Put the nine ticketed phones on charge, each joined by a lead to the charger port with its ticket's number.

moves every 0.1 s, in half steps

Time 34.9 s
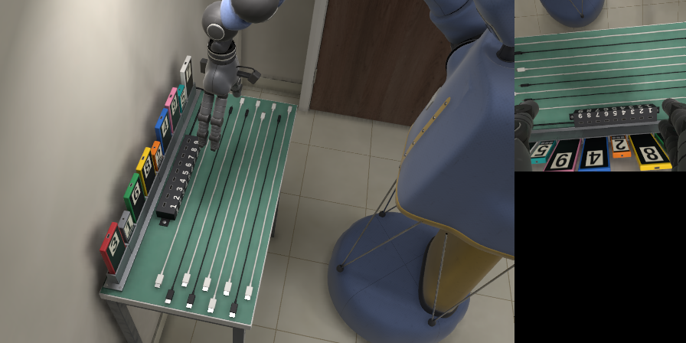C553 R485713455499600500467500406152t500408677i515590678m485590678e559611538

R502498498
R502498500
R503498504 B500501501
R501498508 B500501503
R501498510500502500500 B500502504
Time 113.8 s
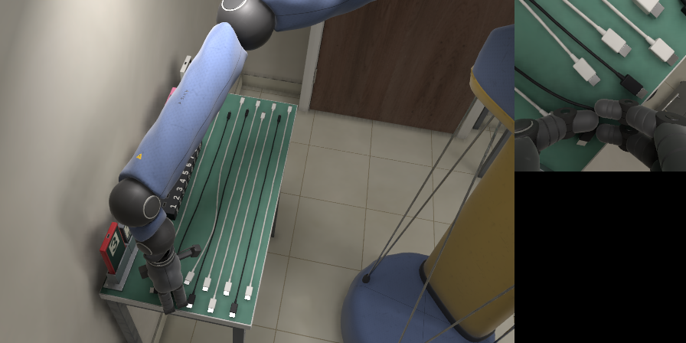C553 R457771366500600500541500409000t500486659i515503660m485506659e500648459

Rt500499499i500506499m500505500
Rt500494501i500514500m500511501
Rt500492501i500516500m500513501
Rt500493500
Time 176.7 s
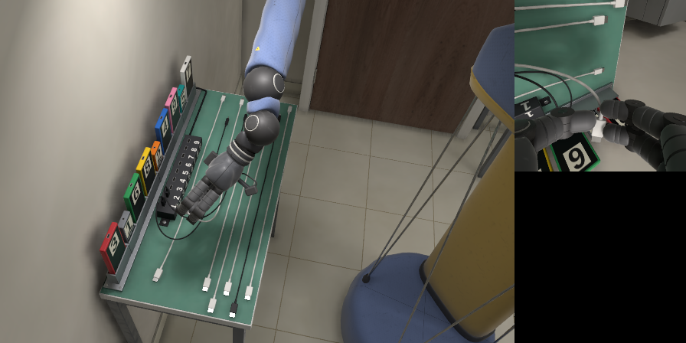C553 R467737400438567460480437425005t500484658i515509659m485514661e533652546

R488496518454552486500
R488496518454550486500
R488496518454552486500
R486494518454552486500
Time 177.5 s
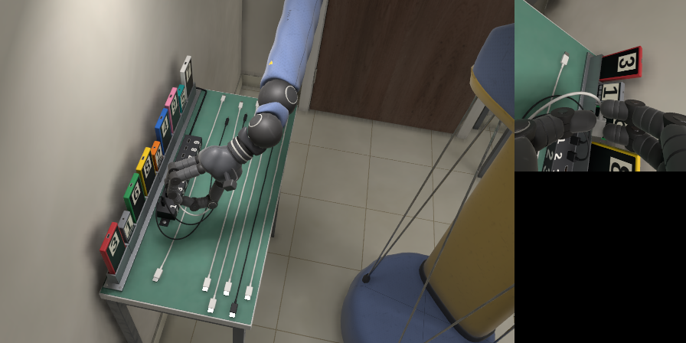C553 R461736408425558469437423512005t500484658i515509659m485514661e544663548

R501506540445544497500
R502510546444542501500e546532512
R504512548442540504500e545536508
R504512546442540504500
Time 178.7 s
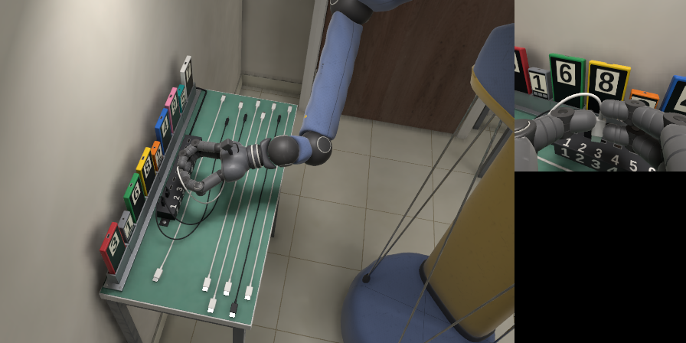C553 R459744435403524496494496600005t500484658i515509659m485514661e572694539

R478536499512532531500
R481530496514528526500e538584376
R485520496511522521500e543566399
R494512497508514513500e535546429
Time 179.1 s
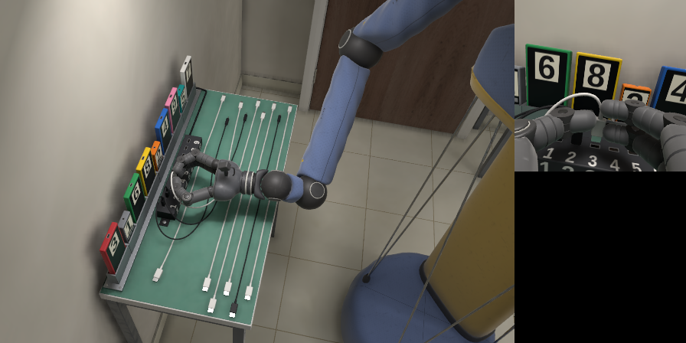C553 R454751436401505515515490598005t500484658i515509659m485514661e579711516

R498504498505508507500e521526457
R500502498
hold
hold
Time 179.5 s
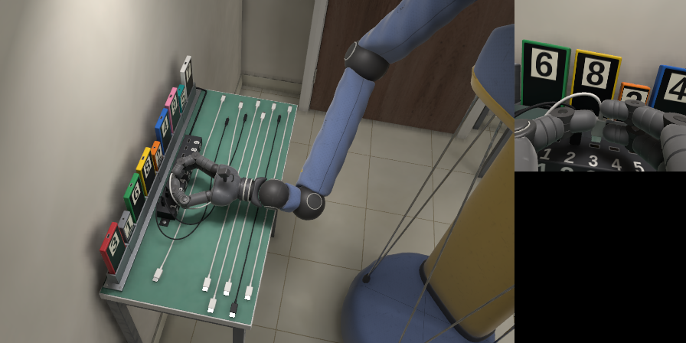C553 R454752436402502519518488598005t500484658i515509659m485514661e582714510

hold
hold
R498500500e506502497
R494508503e512506496
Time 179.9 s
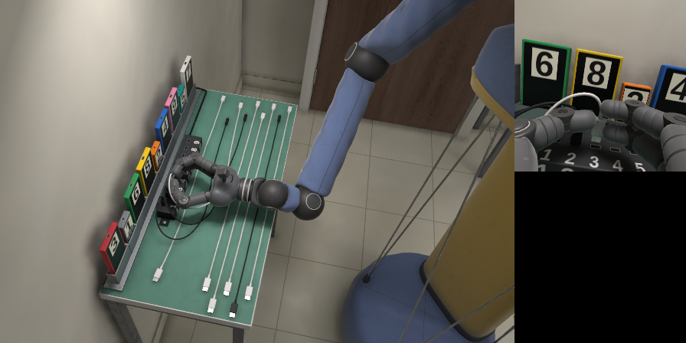C553 R453752436402502519518488598005t500484658i515509659m485514661e582714510

R494512503500498500500e516508498
R496510503e516506500
R496508503500498500500e518506496
R500506500e519508493
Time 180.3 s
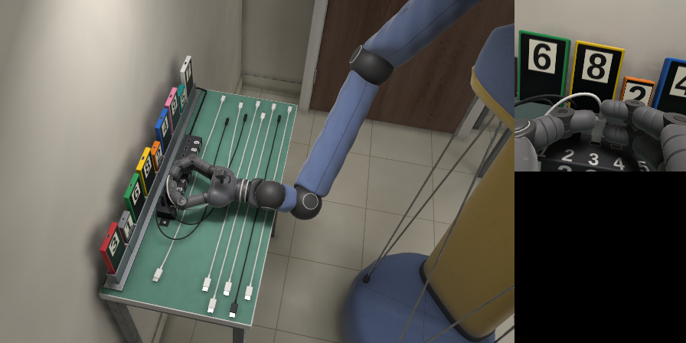C553 R451755436402502517517488598005t500484658i515509659m485514661e586716509

R502506500e521510493
R502504500e517510492
R502504500e511506492
R502504500
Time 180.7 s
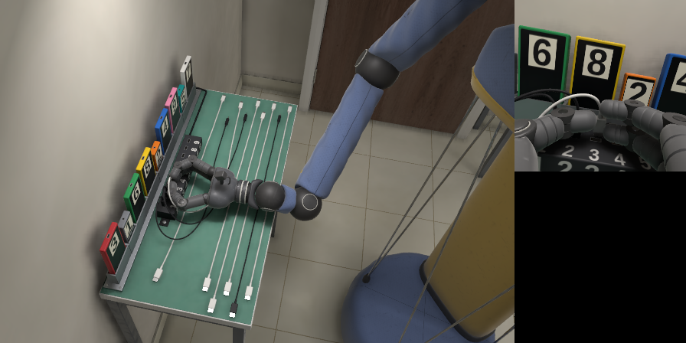C553 R451756436402502517517488598005t500484658i515508659m485514661e589718507

R502504500
hold
hold
hold
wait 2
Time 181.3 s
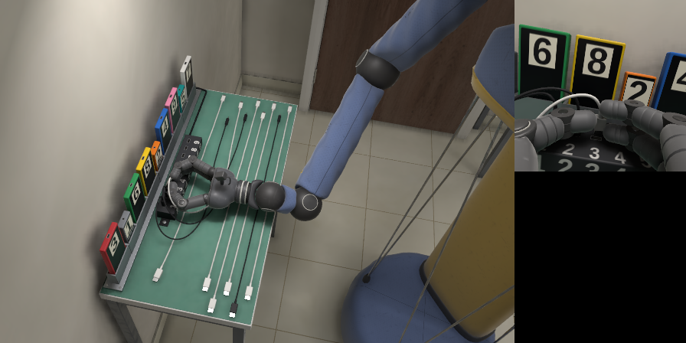C553 R452757436402502517517489598005t500484658i515508659m485514661e590718507

hold
hold
hold
R504490499
R506482499
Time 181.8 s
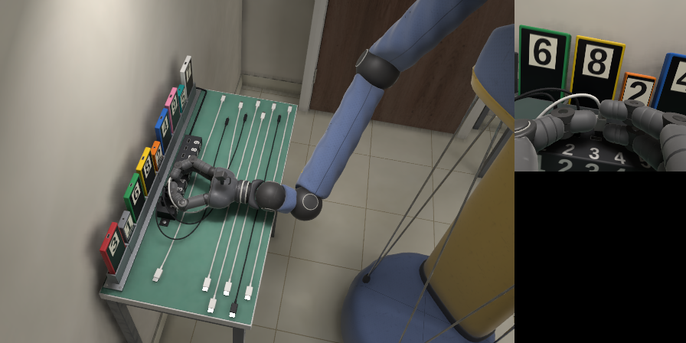C553 R452756436402502517517488598005t500484658i515508659m485514661e590718507

R510480499
R512484498i500498499e518506500
R512488496e526510495
R510490497e523508493
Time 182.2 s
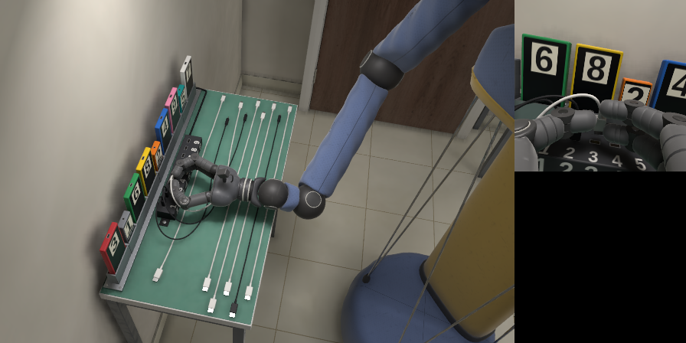C553 R453753436402502517517488598005t500484658i515508659m485514661e593719508

Re512504496
hold
hold
hold
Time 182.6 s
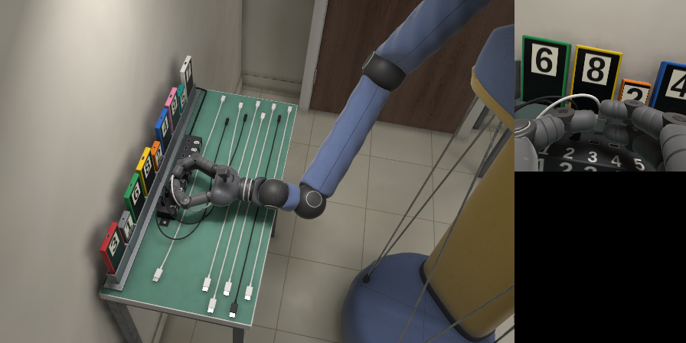C553 R454753436402502517517488598005t500484658i515508659m485514661e595719507

R502496500496500488500
R500494500491500479500
R498492500488500473500
R498494500486500472500
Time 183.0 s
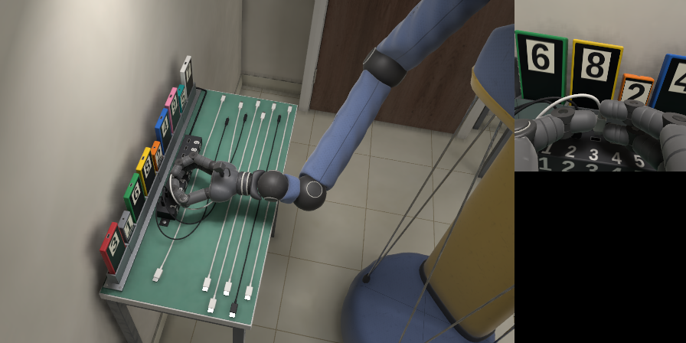C553 R453753436403517517516492598005t500484658i515508659m485514661e595718510

R498492500486498472500t500505498i500497499
R500494500488498473500
R500498500494500483500
R502502500497500492500t500506497i500497499m500493497e493494509
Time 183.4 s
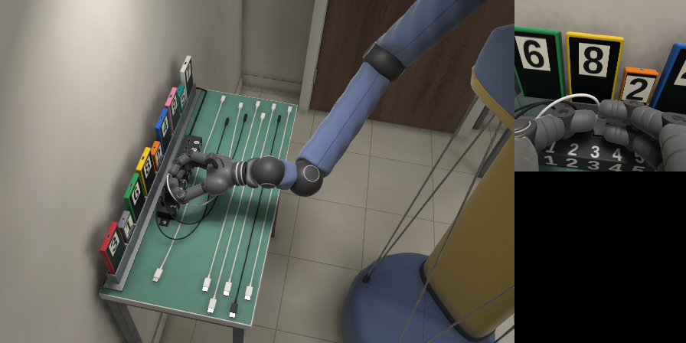C553 R453754436407533515514497599004t500484659i515508659m485514661e595717514

R502504498
hold
hold
hold
R502500500
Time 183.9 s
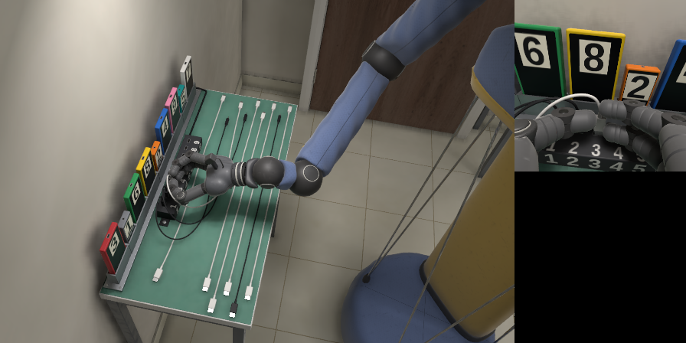C553 R453755436407534514514497599004t500484659i515508659m485514661e595716514

R500504500
R500504500
R500502500
R502500498
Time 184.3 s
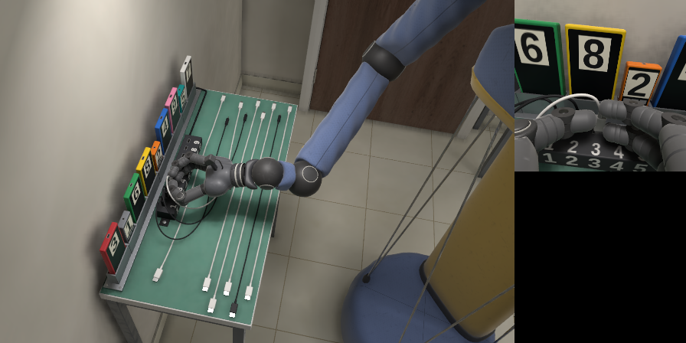C553 R452756436407534514514497599004t500484659i515508659m485514661e595717514

R502500498
hold
hold
R504502499503500510500
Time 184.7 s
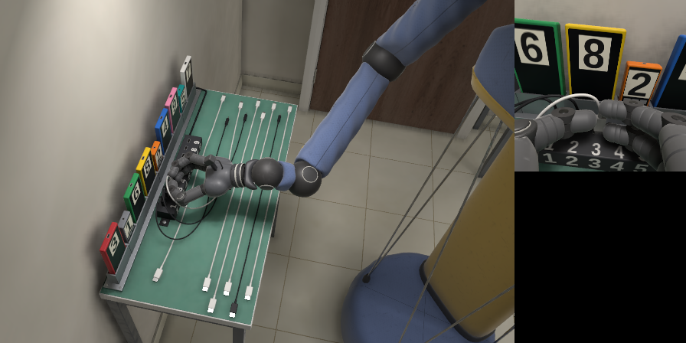C553 R452756436407534514514497599004t500485659i515508659m485514661e595717514

R504502499504500518500
R506502497505500524500
R506504497505498524500
R506504497505498524500
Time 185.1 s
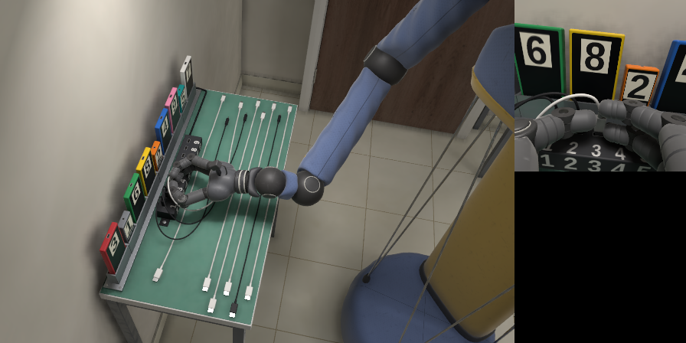C553 R452756436403520515514496599004t500484659i515507659m485514661e596718511

R504502499505500522500e494504485
R504502499504500516500
hold
hold
